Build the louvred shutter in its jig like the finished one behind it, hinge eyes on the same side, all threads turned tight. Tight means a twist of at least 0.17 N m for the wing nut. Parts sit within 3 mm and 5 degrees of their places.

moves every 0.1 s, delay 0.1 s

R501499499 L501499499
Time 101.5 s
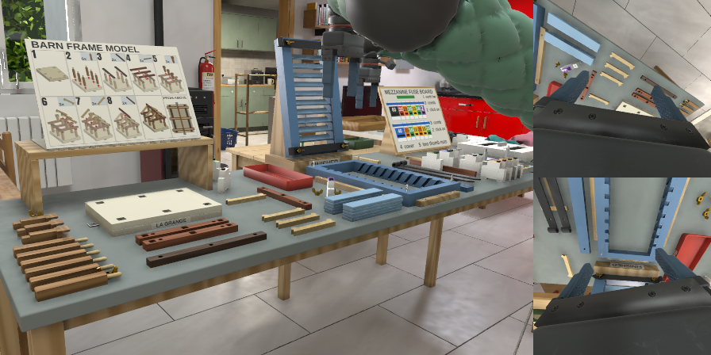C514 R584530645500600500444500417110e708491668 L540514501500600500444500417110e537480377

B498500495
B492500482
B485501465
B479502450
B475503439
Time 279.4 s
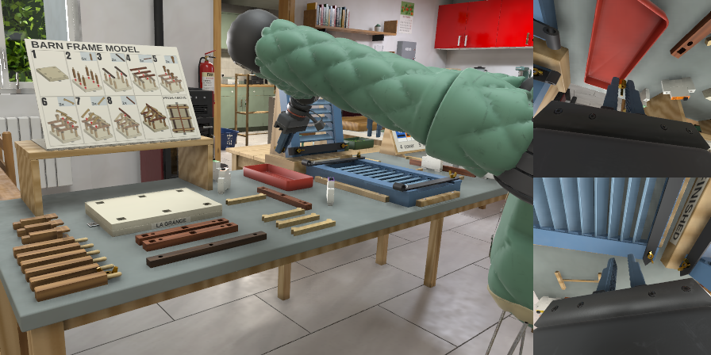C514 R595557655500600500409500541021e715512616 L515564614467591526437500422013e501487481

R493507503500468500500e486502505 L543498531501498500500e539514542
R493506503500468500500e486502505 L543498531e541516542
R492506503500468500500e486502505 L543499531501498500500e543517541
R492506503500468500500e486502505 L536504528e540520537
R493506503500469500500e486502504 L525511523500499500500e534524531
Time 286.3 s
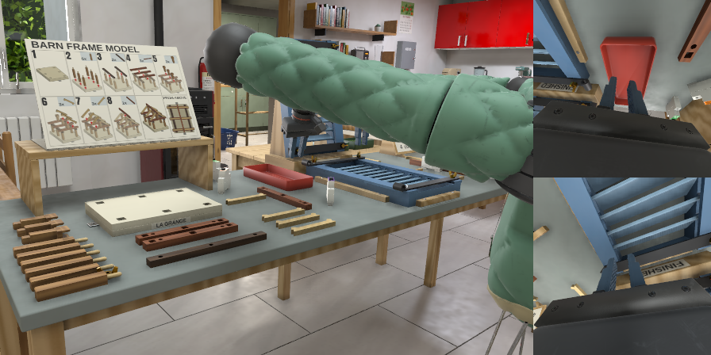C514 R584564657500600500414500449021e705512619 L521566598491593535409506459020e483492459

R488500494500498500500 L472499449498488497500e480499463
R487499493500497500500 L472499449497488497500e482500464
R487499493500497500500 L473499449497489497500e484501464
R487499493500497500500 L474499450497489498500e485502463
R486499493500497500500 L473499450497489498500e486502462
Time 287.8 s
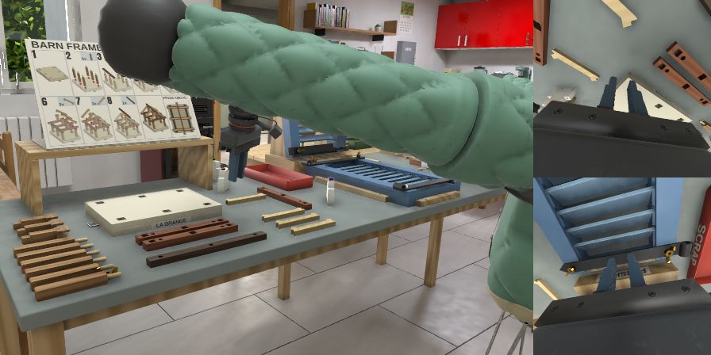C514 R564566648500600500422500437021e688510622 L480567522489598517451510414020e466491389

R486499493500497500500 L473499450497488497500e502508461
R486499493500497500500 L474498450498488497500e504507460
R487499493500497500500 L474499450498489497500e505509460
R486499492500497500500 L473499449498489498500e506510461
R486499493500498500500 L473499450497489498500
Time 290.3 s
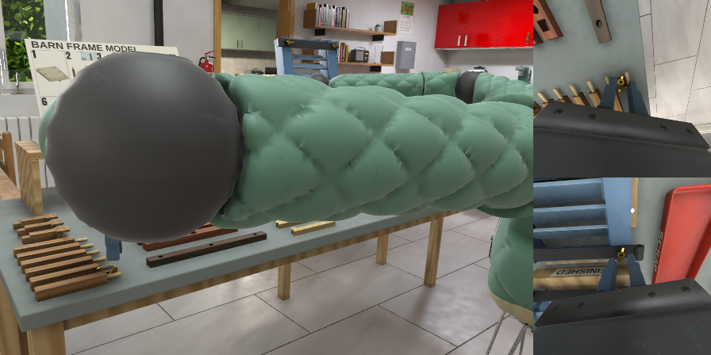C514 R541568638500600500432501426021e668509623 L435582435500600500518500402020e485512319

L502498502
hold
hold
R502498500 L501504499500498501495
L500510498500497501500
L500513498500497500500e496500506
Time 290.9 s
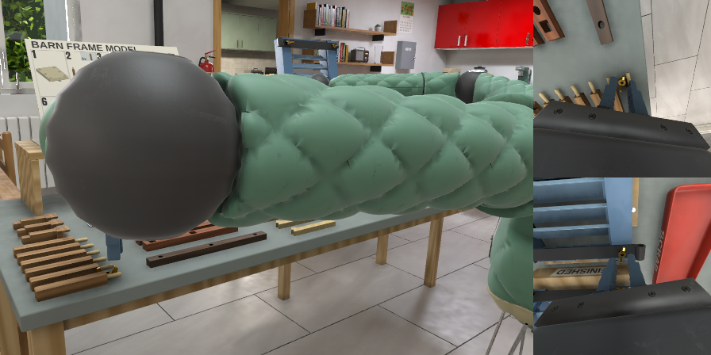C514 R542569638500600500432500426021e668509623 L436583436500600500520500402015e484513319

L500512498500497500500e495497509
L501506499e495498509
L501501500
hold
hold
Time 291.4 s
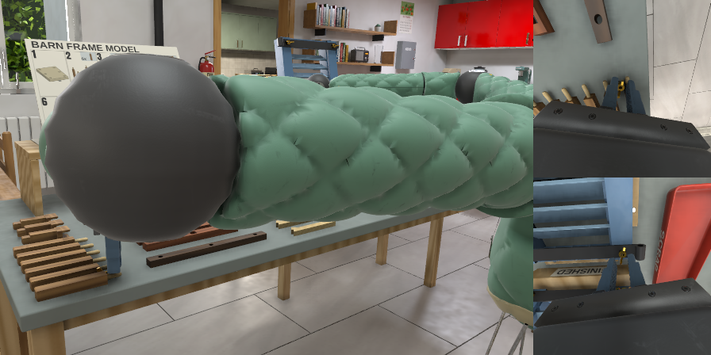C514 R542569638500600500432501426021e668510623 L435588435500600500523500403015e484513319

L501498500500500500485
hold
hold
hold
L502498501
L507498505
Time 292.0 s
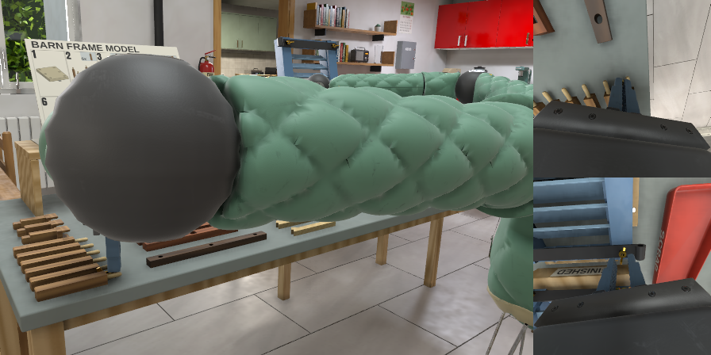C514 R542569638500600500432500426021e668510623 L435588435500600500523500403003e484513320

L512497509
L515497512
L515498513
L514499513
L513498511
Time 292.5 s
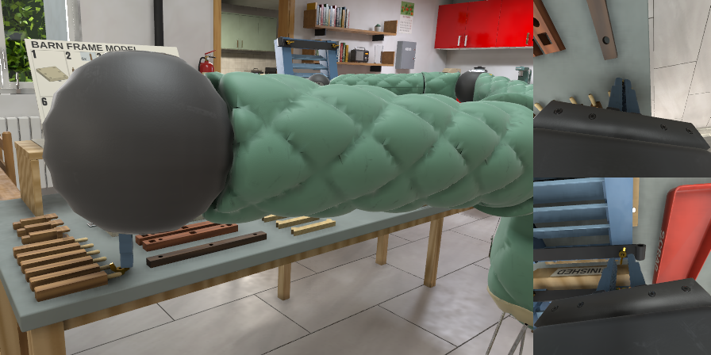C514 R542569638500600500432500426021e668510623 L441588441500600500523500403003e482512323

L509498506
L504498502500500500513
hold
hold
hold
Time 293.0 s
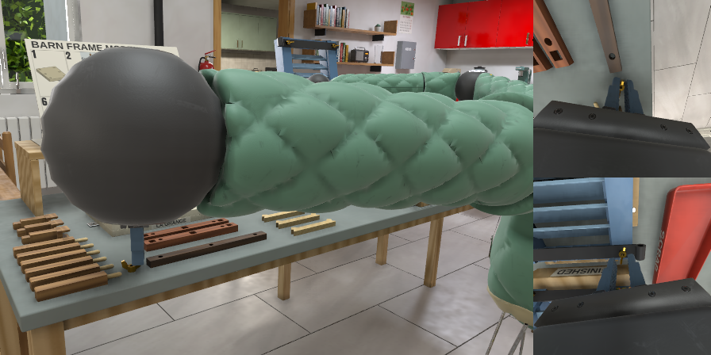C514 R542569638500600500432500426021e668510623 L443588443500600500523500403016e482511324

L501498500500500500505
L498497499
L495496498
L494495498
L495495499
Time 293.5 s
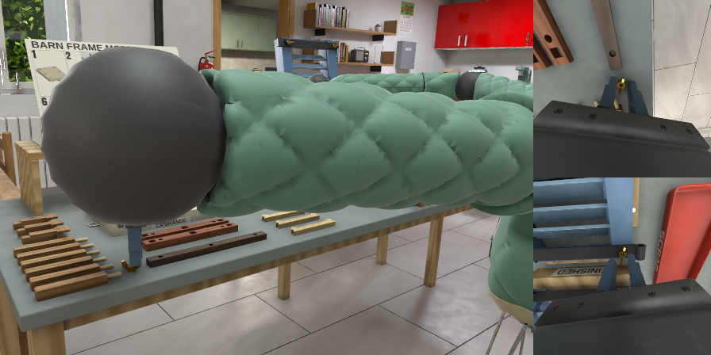C514 R542569638500600500432500426021e668510623 L442587442500600500523500403021e482511324

hold
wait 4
L501498499
hold
hold
hold
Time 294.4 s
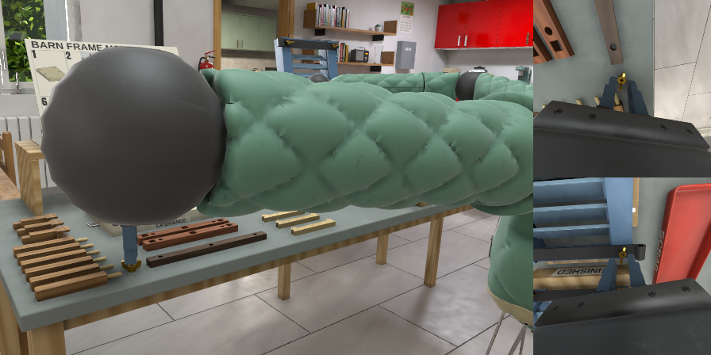C514 R542569638500600500432500426021e668510623 L440586442500600500523500403021e482511324

L501503500
L501508500
L501510500e495499509
L501508500e496497507
hold
hold
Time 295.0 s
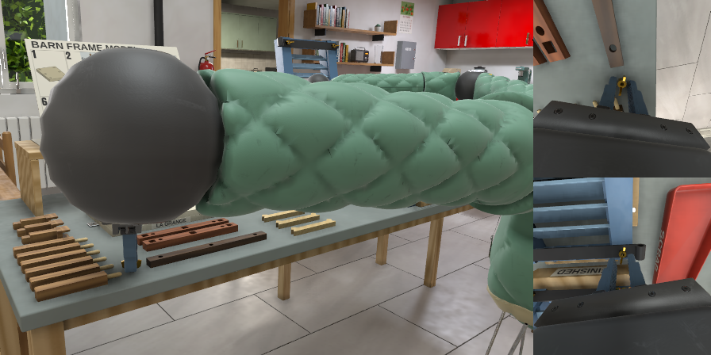C514 R542569638500600500432501426021e668510623 L440591442500600500523500403021e481511324

L501498500
L501499500500500500479
hold
hold
hold
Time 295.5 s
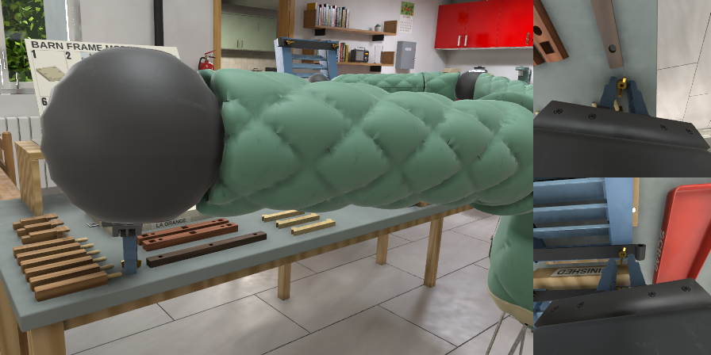C514 R542569638500600500432500426021e668510623 L440591442500600500523500403014e481512324

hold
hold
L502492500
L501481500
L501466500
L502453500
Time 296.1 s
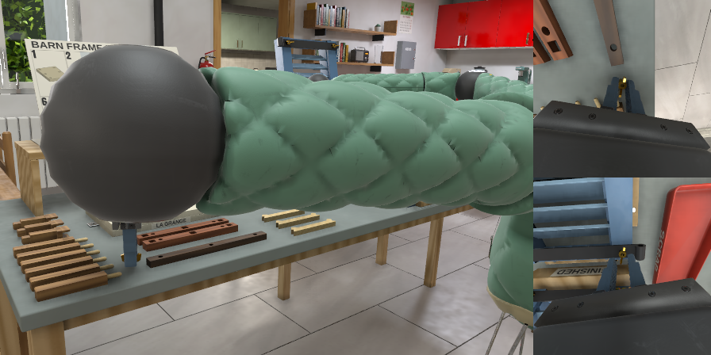C514 R542569638500600500432501426021e668510623 L440584442500600500523500403014e482511323

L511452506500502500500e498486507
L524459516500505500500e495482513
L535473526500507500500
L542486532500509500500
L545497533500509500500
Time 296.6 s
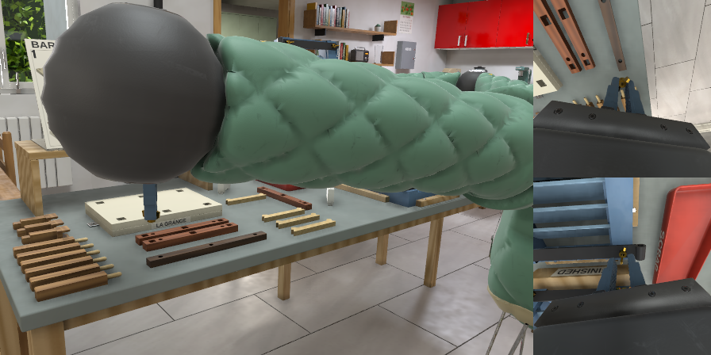C514 R542569639500600500432500426021e668510623 L453567452500600500513500401013e480504328

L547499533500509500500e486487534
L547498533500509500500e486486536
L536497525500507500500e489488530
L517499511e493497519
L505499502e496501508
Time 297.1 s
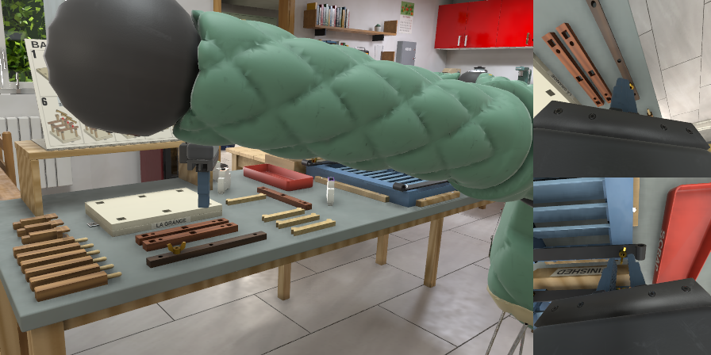C514 R542569639500600500432500426021e668509623 L471567466499600500501500400000e476499339

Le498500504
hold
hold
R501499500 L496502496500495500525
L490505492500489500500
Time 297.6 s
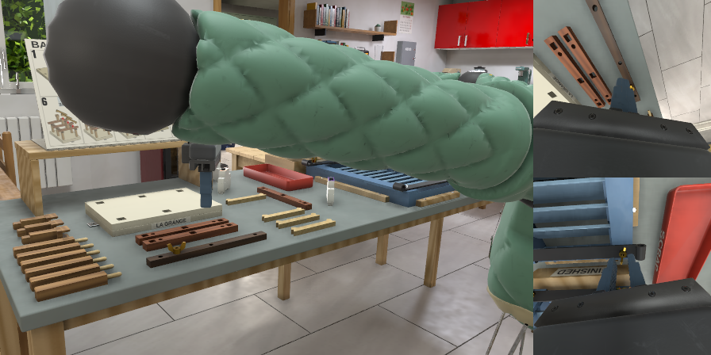C514 R542569639500600500432500426021e668510623 L471567466499600500501500400000e475499340

L486507488500485500500
L484508487500484500500
L484508487500484500500
L484509488500484500500
L486511488500484500500e500505499
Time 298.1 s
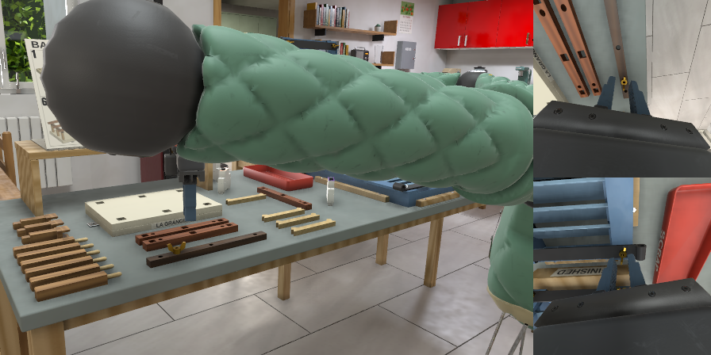C514 R542569639500600500432500426021e668510623 L463572460500600500529500404025e477502335

L488514490500486500500e500503498
L492515493500491500500
L496515496500496500500
L499509499
hold
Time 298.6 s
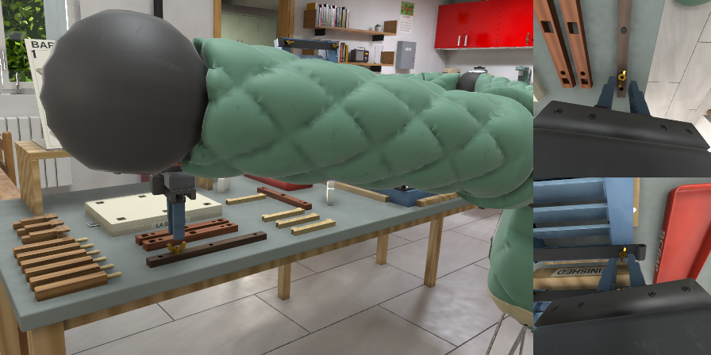C514 R542569639500600500432500426021e668510623 L458581456501600500545500411025e478506332

hold
hold
L502505500500500501496
L502511500500501501500
L502515500
L501513499500501500500
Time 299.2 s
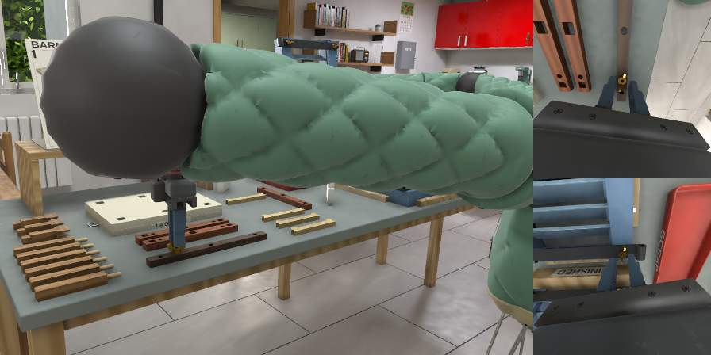C514 R542569639500600500432500426021e668510623 L458585456500600500544500410021e477507333

L501508499
hold
hold
L501498500500500500479
hold
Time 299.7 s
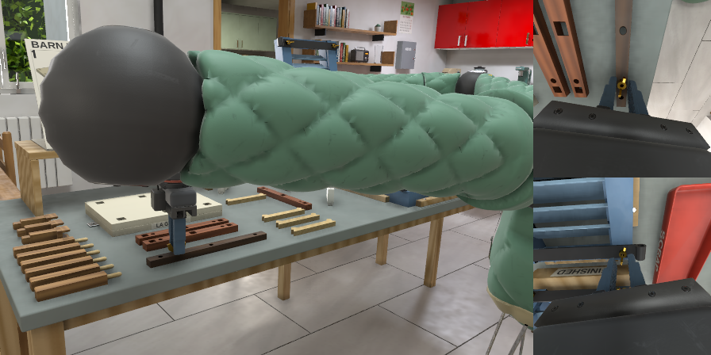C514 R542569639500600500432500426021e668510623 L459587456500600500543500410018e477508333

hold
hold
L501497499
L501487499
L502475500e499491505
L504461502500501500500e500485504
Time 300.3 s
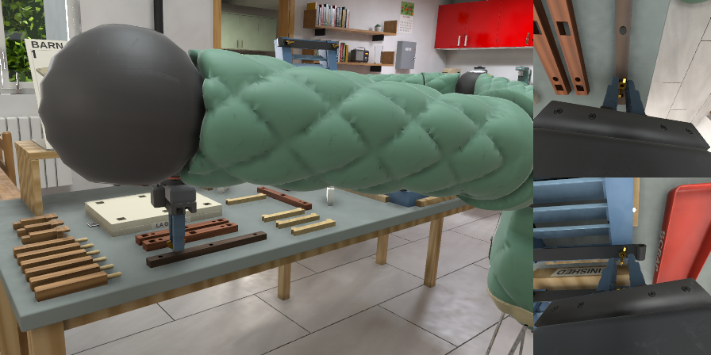C514 R542569639500600500432500426021e668510623 L458584456500600500543500410014e477507333

L509453506500502500500
L522461516500506500500
L535476526500510500500
L543490531500511500500e488484536
L546495533500512500500e487484541
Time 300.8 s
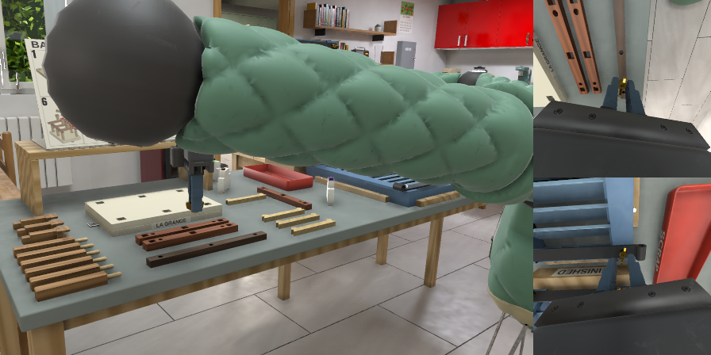C514 R542569639500600500432500426021e668510623 L471567466499600500532500405014e475498340

L546498532500512500500e487487543
L546499532500513499500e488487547
L545499532500512499500
L545498532500512500500
L545499532501512500500e492490552
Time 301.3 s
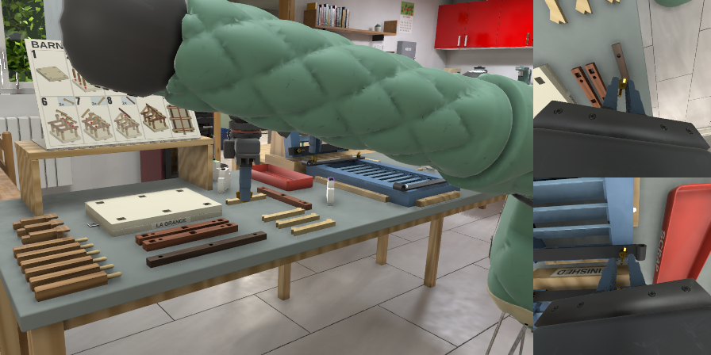C514 R542569639500600500432500426021e668510623 L494567484499600499510499401014e470491362

L545499532501512500500e494489553
L545499532500512500500e495491555
L544499531500512499500e497494556
L545498532500513499500e498495556
L545498532501513500500e501495558
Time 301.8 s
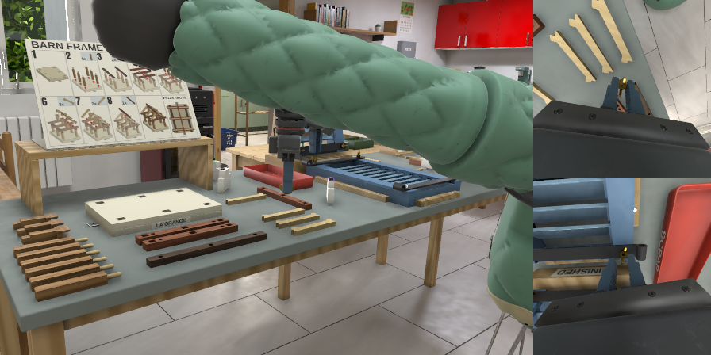C514 R542569639500600500432500426021e668510623 L518567502500600499487499401014e468485390

L544499531501512500500e504496558
L543499531500512500500e506497557
L545499531500512499500e509499559
L544498531500512499500e511500557
L544498531501512500500e513501557
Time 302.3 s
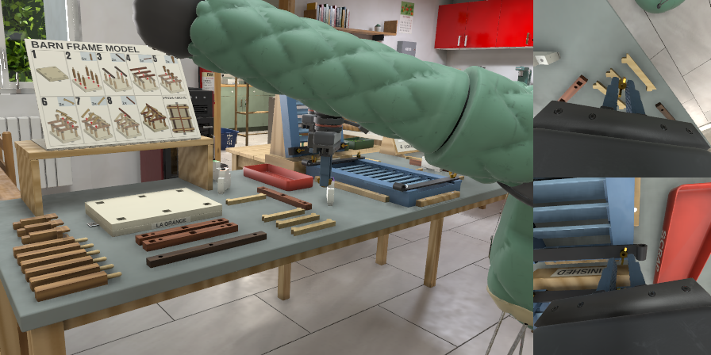C514 R542569639500600500432500426021e668510623 L538567518500600499468499405014e470482414

L544499531501512500500e515503557
L545499531501512500500e518505557
L544499531500512499500e520505554
L545499531500513499500e522507554
L544498532501513500500e524506552
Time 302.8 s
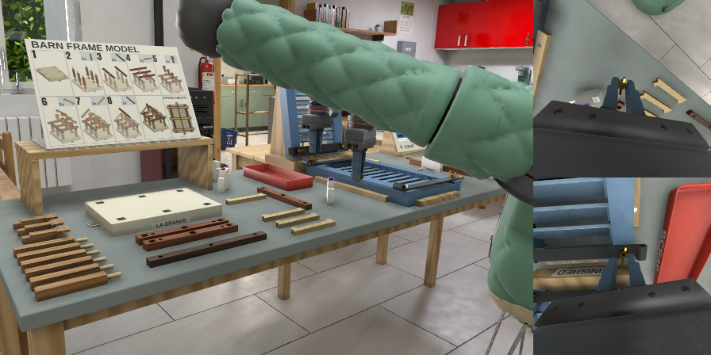C514 R542569639500600500432500426021e668510623 L561567536500600499447499415014e479481442

L543498530501512500500e526507550
L545498531501512500500e528509550
L545498532500512500500e529511549
L544499531500512500500e530511546
L542500529501512500500e531510542
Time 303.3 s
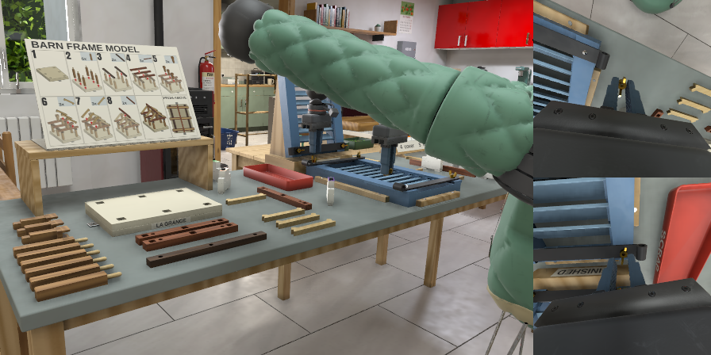C514 R542569639500600500432500426021e668509623 L584567554499600499430499429014e493482469

L539503527501511500500e530513539
L526510518501507499500e520516528
L513515509500504499500
L503511501
L501503499501500500500
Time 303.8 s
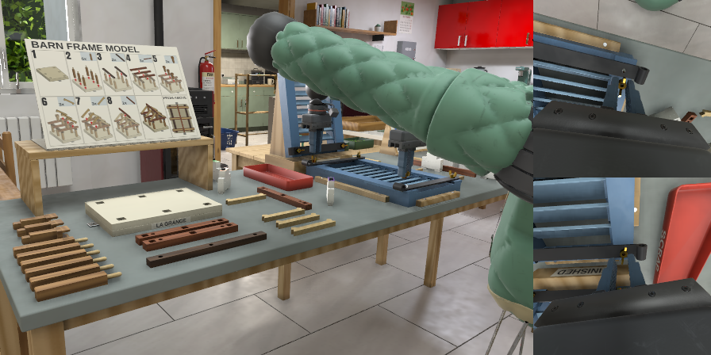C514 R542569639500600500432500426021e668509623 L598573564500600499420499439014e505487485

hold
hold
hold
hold
L499499498
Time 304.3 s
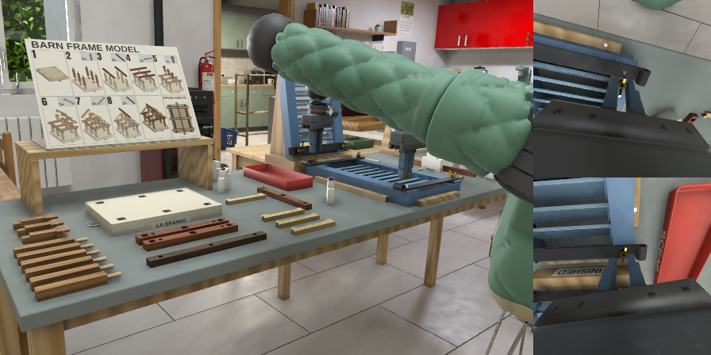C514 R542569639500600500432500426021e668509623 L598573564500600500421500439014e505487485

R500498498 L498499497
hold
hold
hold
L505501494
L509503490
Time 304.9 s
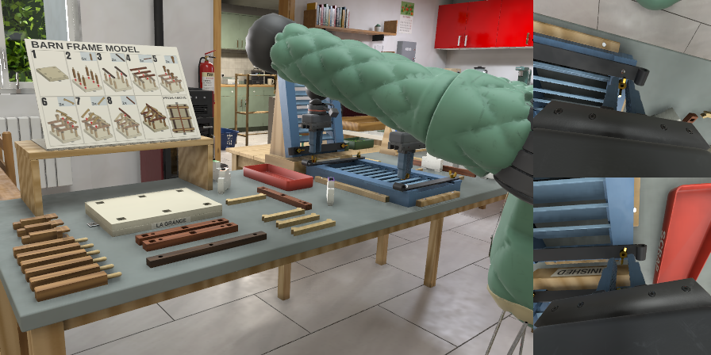C514 R542569639500600500432500426021e668509623 L598573564500600500421500439014e505487485

L508504490
L504503494
L500502498
L499502500
L498502500
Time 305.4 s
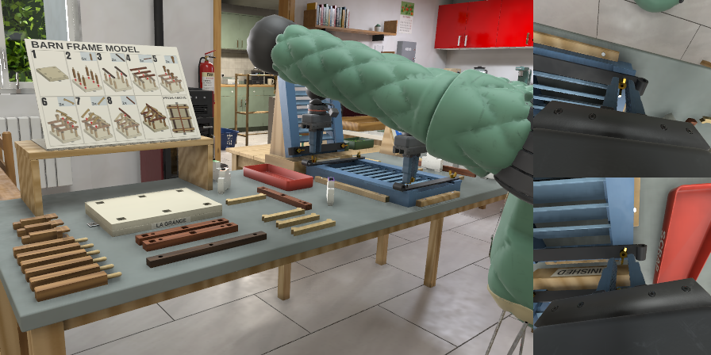C514 R542569639500600500432500426021e668509623 L600575561500600500421500439014e505488486

L499502500
L500502499
L500502499500504500500
L500501499500523500500e499512503
L500501499500544500500
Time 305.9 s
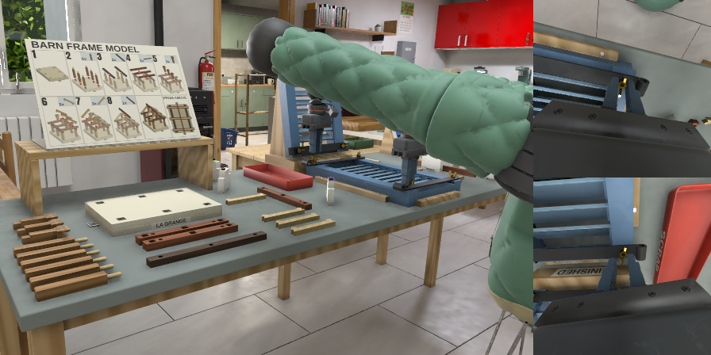C514 R542569639500600500432500426021e668509623 L600577562500600500419500441014e505489486

L501501499500554500500e496520503
L501500499500554500500
L501498499500535500500
L501496499500514500500
hold
